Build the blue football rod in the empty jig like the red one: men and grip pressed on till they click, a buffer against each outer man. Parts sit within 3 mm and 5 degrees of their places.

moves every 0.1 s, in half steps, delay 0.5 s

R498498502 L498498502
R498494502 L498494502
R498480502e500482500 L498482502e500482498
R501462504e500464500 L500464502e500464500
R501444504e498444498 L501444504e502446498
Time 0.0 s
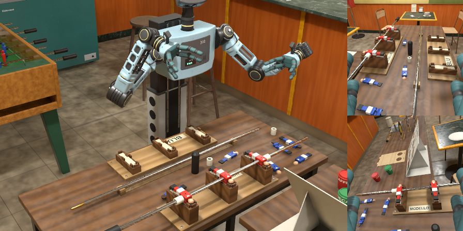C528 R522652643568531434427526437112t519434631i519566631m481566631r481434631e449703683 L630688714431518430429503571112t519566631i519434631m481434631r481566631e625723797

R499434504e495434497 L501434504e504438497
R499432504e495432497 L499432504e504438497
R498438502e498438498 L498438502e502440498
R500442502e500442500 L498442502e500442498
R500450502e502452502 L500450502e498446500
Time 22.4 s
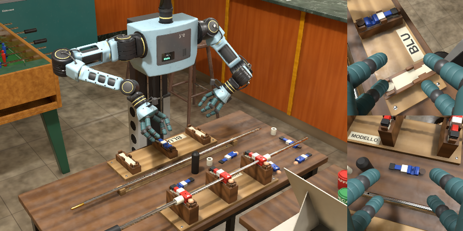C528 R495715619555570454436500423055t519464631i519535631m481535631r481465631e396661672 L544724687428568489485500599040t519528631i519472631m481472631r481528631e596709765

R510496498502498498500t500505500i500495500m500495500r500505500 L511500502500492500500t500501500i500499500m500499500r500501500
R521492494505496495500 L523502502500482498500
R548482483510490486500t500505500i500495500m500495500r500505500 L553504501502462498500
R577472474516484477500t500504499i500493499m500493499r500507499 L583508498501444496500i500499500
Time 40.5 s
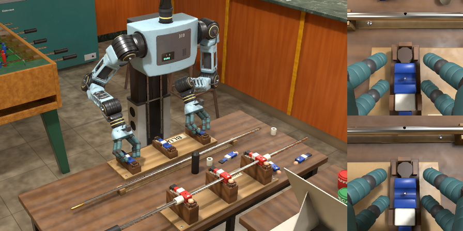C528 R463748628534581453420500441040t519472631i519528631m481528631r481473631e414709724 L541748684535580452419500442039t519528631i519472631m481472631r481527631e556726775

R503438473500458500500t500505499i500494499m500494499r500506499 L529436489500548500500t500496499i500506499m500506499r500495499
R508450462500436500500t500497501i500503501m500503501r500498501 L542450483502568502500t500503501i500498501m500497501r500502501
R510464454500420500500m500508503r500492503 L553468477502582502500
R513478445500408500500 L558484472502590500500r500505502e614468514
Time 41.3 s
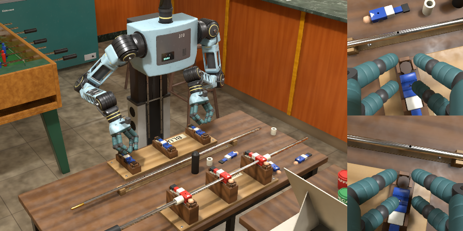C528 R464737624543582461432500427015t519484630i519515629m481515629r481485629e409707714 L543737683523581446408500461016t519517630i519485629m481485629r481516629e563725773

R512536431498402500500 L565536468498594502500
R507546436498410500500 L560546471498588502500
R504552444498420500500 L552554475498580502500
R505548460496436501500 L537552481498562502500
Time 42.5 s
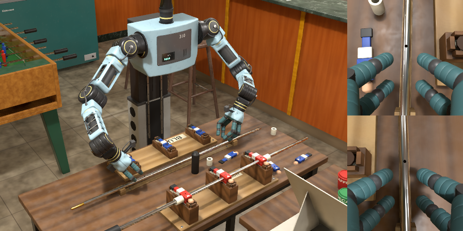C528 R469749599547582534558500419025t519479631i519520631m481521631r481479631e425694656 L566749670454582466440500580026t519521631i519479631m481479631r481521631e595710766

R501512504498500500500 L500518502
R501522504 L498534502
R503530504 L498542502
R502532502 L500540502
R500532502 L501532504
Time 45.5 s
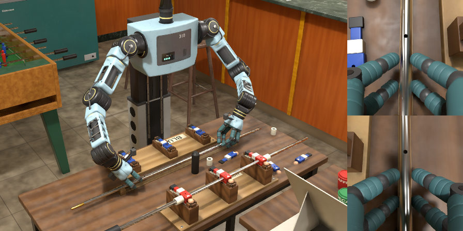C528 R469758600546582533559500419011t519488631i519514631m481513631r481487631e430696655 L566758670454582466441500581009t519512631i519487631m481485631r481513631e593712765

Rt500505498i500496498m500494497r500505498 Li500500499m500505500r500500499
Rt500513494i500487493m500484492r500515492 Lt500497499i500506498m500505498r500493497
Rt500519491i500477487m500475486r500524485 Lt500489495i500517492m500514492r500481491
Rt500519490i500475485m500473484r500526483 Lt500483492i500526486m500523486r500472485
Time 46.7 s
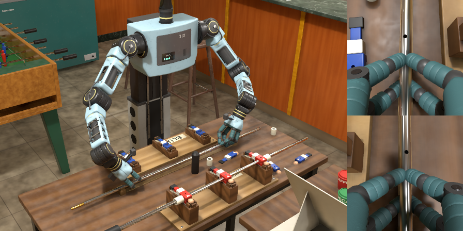C528 R469758600547581534559500419000t519494630i519507630m481506630r481495630e430696655 L566758670453582466441500580000t519507630i519494630m481494630r481506631e593712765

R474432537487500494500 L476434539490500490500
R466436549487500494500 L468438550490500492500
R459450558 L461452558
R457464565 L458468564
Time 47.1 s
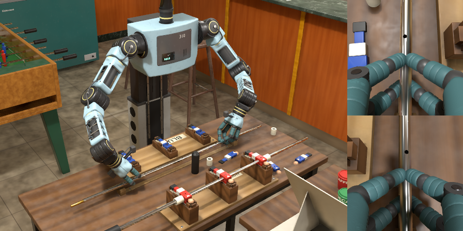C528 R469754600547582533559499419000t519494630i519507630m481507631r481495630e428696656 L566754670454581465441501581000t519507630i519494630m481494630r481506631e594711766

R455480567 L455482567
R455492565 L457494566502502498500
R458502560 L460502560
R462506551 L465506553
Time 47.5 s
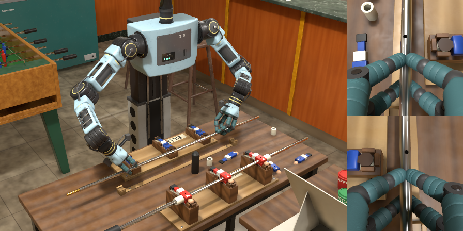C528 R465744605551581528559491419000t519494630i519507630m481507631r481495630e416693662 L561744675457581460441508580000t519507630i519494630m481494630r481506631e596710772

R472506539 L474506539
R480504526 L482506527
hold
R495500507
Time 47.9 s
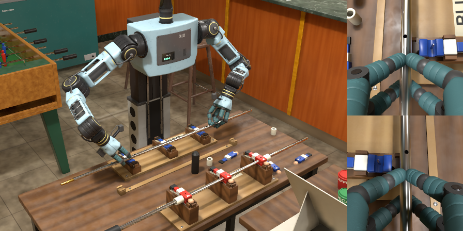C528 R459741614551581527559490420000t519494630i519507630m481507631r481495630e406690671 L555741684458581459441510580000t519507630i519494630m481494630r481506631e596709780

R499498504 L499498506
hold
hold
R500496502496502503500t499517492 L501498504501500496500
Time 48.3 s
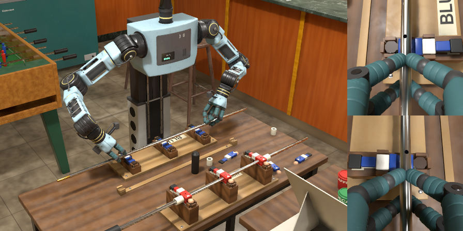C528 R454742621552581527559490420000t519494630i519507630m481507631r481495630e402691678 L550742691458581459441510580000t519507630i519494630m481494630r481506631e596709786

R500496502
hold
Lt499485492i500528482m500523485r500473483
R498500502494502503500 L501500504499502496500
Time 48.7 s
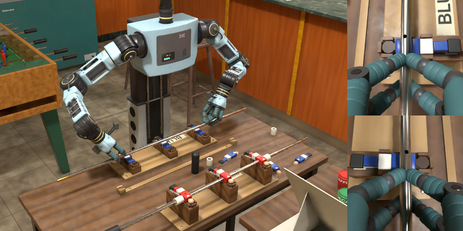C528 R454743621551581528559490420000t519494630i519507630m481507631r481495630e402691679 L550743691457581459441509580000t519507630i519494630m481495630r481506631e596709786

R499502504492502499500 L501504506497502492500
R499506504487502496500 L501508506492500489500
R499510504487502496500 L499510506492500489500
R499512504487502496500 L499512506492500489500
R498512502489502498500 L501512506494500491500
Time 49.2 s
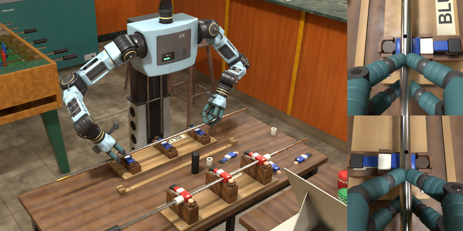C528 R454743621552581527558490420000t519494630i519507630m481507631r481495630e402691679 L550743691458581459441510580000t519507630i519494630m481494630r481506631e596709786

R498512502492502499500 L501512506
R500512502 L501514506
R498512502 L501514504
R500514502 L501514504
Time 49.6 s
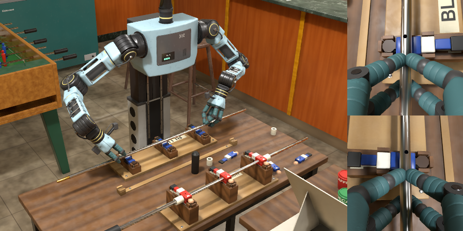C528 R454744622554581523558484420000t519494630i519507630m481507631r481495630e401693682 L550744692461581456442516580000t519507630i519494630m481494630r481506631e595709788

R500514502 L501514504
R500512502 L501512504
R500510502 L501512504
R500508502i501476486m501473483r501525483 L501508504
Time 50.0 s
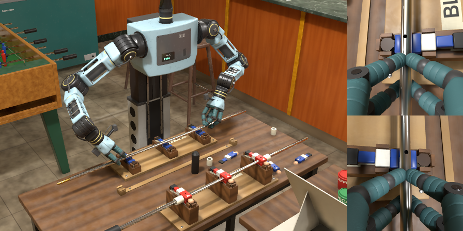C528 R454747622556580520557481420000t519494630i519507630m481507631r481495630e402694684 L550746692463580453442519579000t519507630i519494630m481494630r481506631e595709790

L501506504
hold
hold
hold
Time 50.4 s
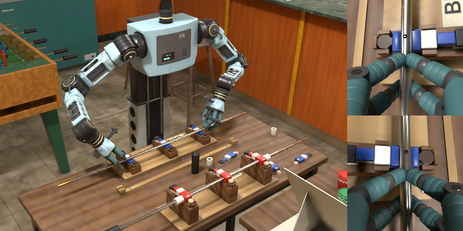C528 R454749622556581520557480420000t519494630i519507630m481507631r481495630e402695684 L550749692463580453442519579000t519507630i519494630m481494630r481506631e594709790

hold
hold
R500498502500500500500t499511495i500484492m500482490r500517490 L501500504500500500500t500490495i500520489m500516491r500481490
Rt500503499i500496498m500495498r500504498 Lt500498499i500505498m500504498r500495498
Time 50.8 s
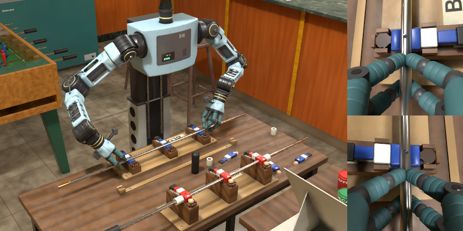C528 R454751622556581520557480420000t519494630i519507630m481507631r481495630e403695684 L550750692463580453442519579000t519507630i519494630m481494630r481506631e594710790

Rt500498500i500502500m500502500r500498500 Lt500502500i500498500m500498500r500502500
Rt500496500i500504500m500504500r500497500 Lt500504500i500496500m500497500r500504500
Rt500492500i500507500m500506499r500493499 Lt500507500i500491500m500493500r500508499
Rt500482500i500518500m500515499r500483499 L500500502500500498500t500517501i500482500m500484500r500516499
Rt500485500i500515501r500484500 Lt500512501i500482500m500485500r500513500
Rt500492500i500508501m500509500r500490500 Lt500507501i500490500m500490500r500508500
Rr500497501 Li500498500m500497500
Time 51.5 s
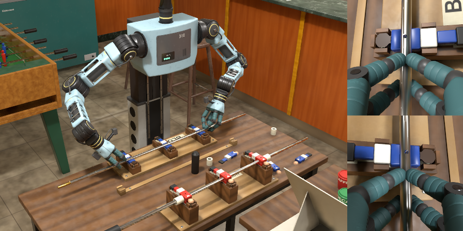C528 R454751622556580521558480421000t519493630i519508630m481509631r481492631e403695683 L550750692462580453442519579000t519509630i519493630m481492631r481509632e594709791

hold
hold
hold
R499492504 L501490504
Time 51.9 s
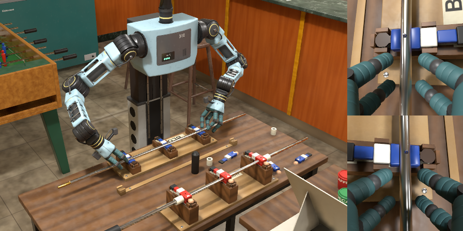C528 R454751622556580521557480420030t519477631i519523630m481522631r481478630e403695683 L550751692463580453442519579030t519523631i519477631m481478631r481522631e594710790

R498482502 L503480504
R500466502 L505462503
R504450497 L512446500502500498500
R508436486500504500500 L534438496506498497500
R514428473502510500500 L562440493509496494500
R527418459504522497500 L596450489515494493500
R542410450506532497500 L622462489517492493500
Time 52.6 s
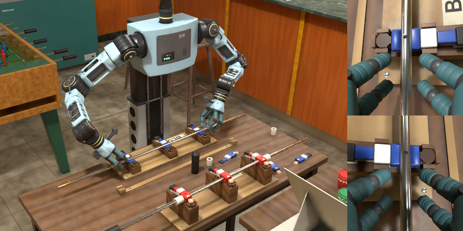C528 R453750622556580520557481420030t519477631i519523631m481523631r481477631e402695684 L550750692463580453442520579030t519523631i519477631m481477631r481523631e594709790

R556406450507544495500e502480467 L642474489519488493500
R565408452507550495500e503482473 L653482491519486495500
R561424465507548495500 L657484495518486497500
R549444477505538495500 L658484499514484500500
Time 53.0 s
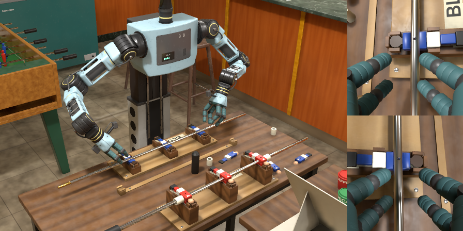C528 R454741620556581520556481419030t519477631i519523631m481523631r481477631e402693682 L554741691465582455441519579030t519523631i519477631m481477631r481523631e597707788

R530468489503524495500 L659480502511484504500
L658476507507482507500
L656470511504480510500
L655466515500480512500
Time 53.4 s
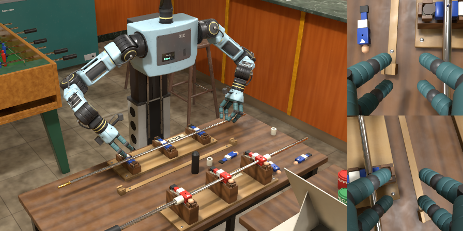C528 R462727611560579510538483409030t519477631i519523631m481523631r481477631e402690677 L575736689470587461438513577030t519523631i519477631m481477631r481523631e603702785

L654460520493480516500
L652456524487478519500
L645454529481478520500
L636454533477480520500
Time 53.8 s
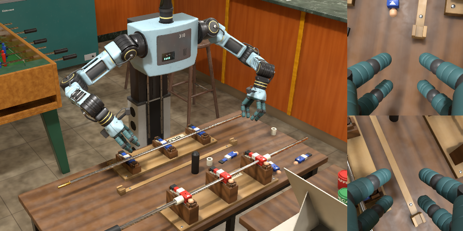C528 R468720608563578502521485403030t519477631i519523631m481523631r481477631e403689676 L600734689472590466431506572030t519523631i519477631m481477631r481523631e608696783

L617464532475482519500
L599474529475484517500
L569488522478488512500
L546496516485492507500
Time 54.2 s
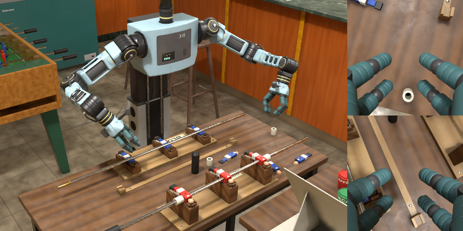C528 R469720607563577501521485403030t519477631i519523631m481523631r481477631e403690676 L622728691469587462424501565030t519523631i519477631m481477631r481523631e610692782

hold
L509502505496498501500
hold
hold
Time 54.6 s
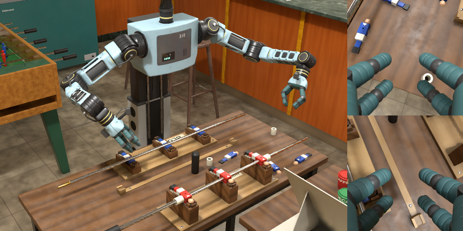C528 R469720608563577502521485403030t519477631i519523631m481523631r481477631e403690676 L645721696463576447417499556030t519523631i519477631m481477631r481523631e612689780

hold
L498498502
hold
hold
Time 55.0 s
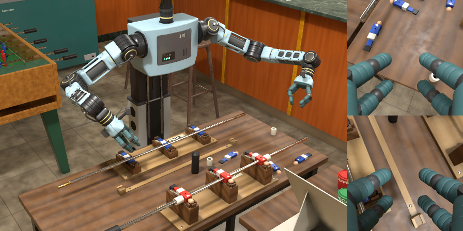C528 R469720608563577502521485403030t519477631i519523631m481523631r481477631e403690676 L651720697462571440416500554030t519523631i519477631m481477631r481523631e613689779

R498500500
hold
hold
R498498502
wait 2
B501500499
B504503490
B511509473
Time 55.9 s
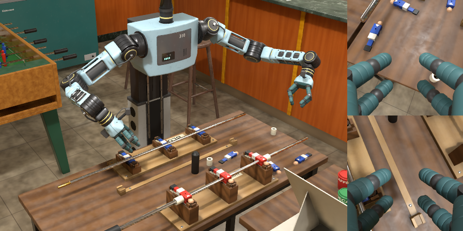C528 R469720607563577502521485403030t519477631i519523631m481523631r481477631e403690676 L651721697463571440415500553030t519523631i519477631m481477631r481523631e612689779

B519515455
B525519441
B528521435
B528521435
B525519443
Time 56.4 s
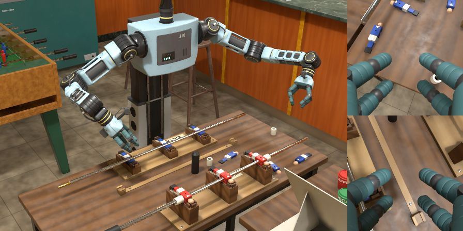C528 R468720608563577501520485403030t519477631i519523631m481523631r481477631e403690676 L651720696462571440416501554030t519523631i519477631m481477631r481523631e613689778

R495500505500500500500 B519514457
B510508475
hold
hold
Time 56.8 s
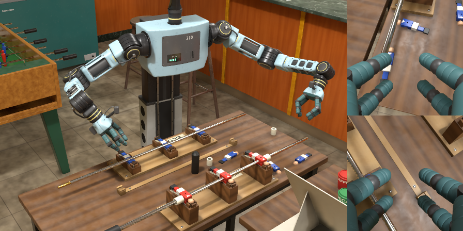C528 R456720610562577490503485401030t519477631i519523631m481523631r481477631e403690687 L652721665452571448427500568030t519523631i519477631m481477631r481523631e626689755

hold
hold
hold
hold
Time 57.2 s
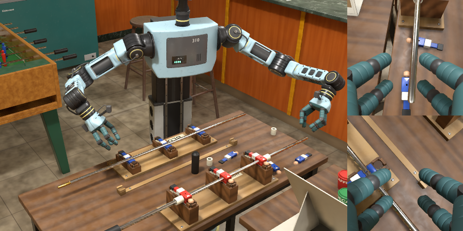C528 R448720612561578483492485401030t519477631i519523631m481523631r481477631e405690697 L649721645447571454435500576030t519523631i519477631m481477631r481523631e635689735

hold
hold
R500498514500498500500t500494500i500506500m500506500r500494499 L497500505t500506500i500494500m500493500r500506500
R506500525500496500500r500494499 L495510505t500512500i500487500m500487500r500512500
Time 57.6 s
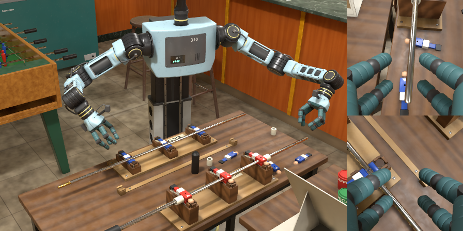C528 R448720613561577483492485401030t519477631i519523631m481523631r481477631e405690697 L648720646447571453434501575030t519523631i519477631m481477631r481523631e635689735

R525504548502490498500r500495500 L491540506
R549508569502484498500 L487572508t500507500r500508500
R584512583504478497500 L487606508
R611514588505474495500 L489626508
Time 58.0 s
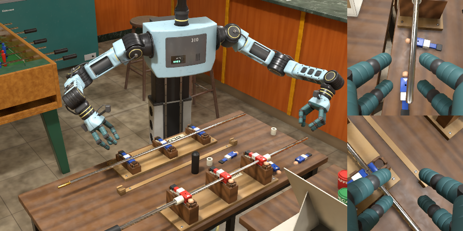C528 R448720613561577483492485401030t519477631i519523631m481523631r481477631e405690697 L648720646447571453434501575030t519523631i519477631m481477631r481523631e635689735

R635516584505472495500 L493622505
R646518578505472495500e504502487 L494608503
R653520571505472495500 L496576503
R654522566507472495500 L498550502
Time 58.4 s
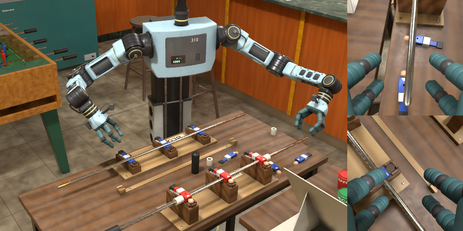C528 R452721620562577487498486401042t519471631i519529631m481529631r481471631e405692701 L647727647447571453434500575054t519535631i519465631m481465631r481534631e634691736

R655522564507472495500
R655524560507472495500e539526420 L498510502
R656524556505472495500e565550420
R657526552505472495500e592570423
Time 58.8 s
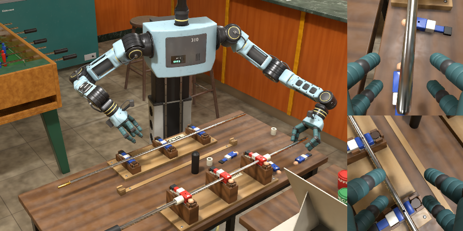C528 R473724633564576498512488401042t519471631i519529631m481529631r481471631e406694703 L646746647446570453434500576055t519535631i519464631m481465631r481535631e630696734

R661528549506470497500e613576427
R663530547506470497500e630574432
R664532542506470497500
R663534538506472499500
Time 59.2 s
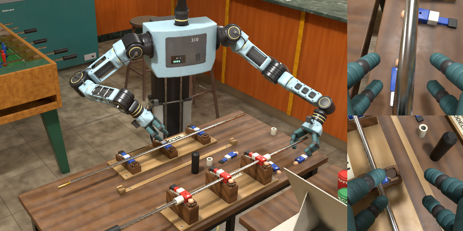C528 R498728643565575511526492404042t519471631i519529631m481529631r481471631e409695693 L646751647447571453434500575055t519535631i519464631m481465631r481535631e629697732

R662540532504472499500
R661544526504472499500
R655550515504472499500
R643554505504474499500
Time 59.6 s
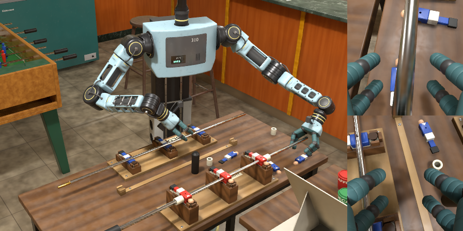C528 R523733650564573524541495409042t519471631i519529631m481529631r481471631e424706682 L646751647447571453434501575055t519535631i519464631m481465631r481535631e629697732

R619554495504478499500
R593552488502482500500
R560542483500488500500
R534528486
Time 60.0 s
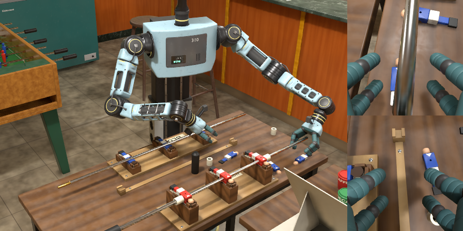C528 R546738655560572535553497415042t519471631i519529631m481529631r481471631e448714673 L646751647447571453434501575055t519535631i519464631m481465631r481535631e629697733

R514516489498498500500
hold
R500502498
hold
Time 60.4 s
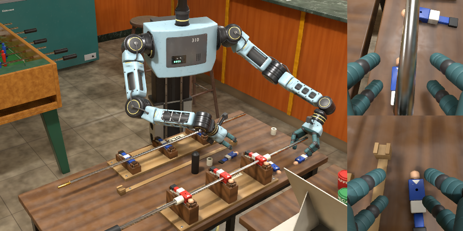C528 R567747655554570546564500423042t519471631i519529631m481529631r481471631e470712669 L646751647447571453434500575055t519535631i519464631m481465631r481535631e629698733

hold
hold
hold
L496496501
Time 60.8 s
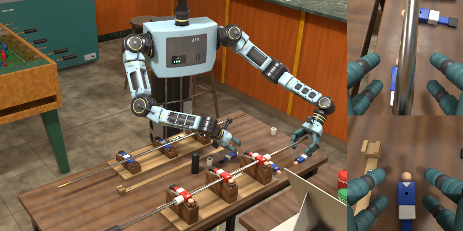C528 R572751653553571547567500425042t519471631i519529631m481529631r481471631e477710668 L646751647447571453434500575055t519535631i519464631m481465631r481535631e629698733

R496498501 L494496501
L492496501
L494496503
R496500501
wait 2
R498508502
R500518502502498500500
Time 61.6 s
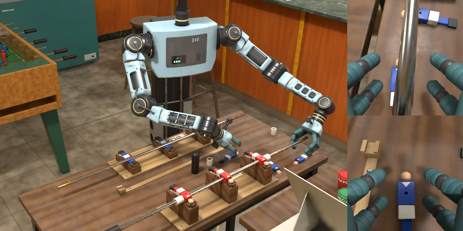C528 R572751653553571547567500425042t519471631i519529631m481529631r481471631e477710668 L646751647447571453434500575055t519535631i519464631m481465631r481535631e629698733

R502530502
R502536502
R500536502
R498528500
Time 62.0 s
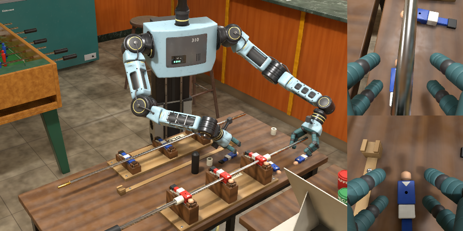C528 R571751653553571547567500425042t519471631i519529631m481529631r481471631e477710668 L646751647447571453434500575055t519535631i519464631m481465631r481535631e629698733

R498518500
hold
hold
hold
